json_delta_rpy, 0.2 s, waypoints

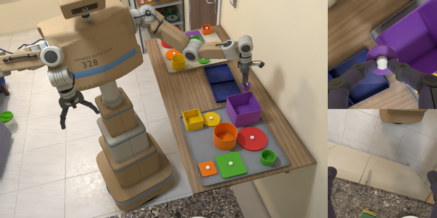R 353 -208 1242, 0 0 -100, 0 100 0, 126, tips 0 -74 146, 0 74 147. L 438 611 1078, 9 9 -99, 66 -75 -1, 13, tips 0 15 146, 0 -14 146. Base. Camera 1208 -199 2095, -62 27 -74, 48 87 -9

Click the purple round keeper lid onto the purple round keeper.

{"right": {"position": {"x": -0.9, "y": 0.6, "z": 0.3}, "rotation": {"roll": 0.1, "pitch": 0.0, "yaw": 0.0}}, "left": {"position": {"x": 6.2, "y": -3.9, "z": 0.9}, "rotation": {"roll": -0.4, "pitch": -0.2, "yaw": -0.1}, "grip": 0.00, "thumb": {"thumb_x": 0.0, "thumb_y": -3.4, "thumb_z": -1.5}, "index": {"index_x": 0.0, "index_y": 5.0, "index_z": -2.0}}, "base": {"forward": 0.7, "left": -0.3, "turn_left": 0.0}}
